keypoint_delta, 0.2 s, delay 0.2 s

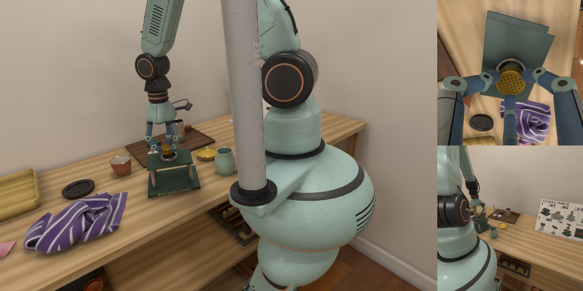R -193 355 751, 0 100 0, -9 0 -100, 35, tips 0 -25 146, 23 13 146, -22 12 146. Base. Camera 1300, -3 44 90, 100 7 0

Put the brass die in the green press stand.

R501509500499499485501499515t500515494i479488490m520489490 B500500500
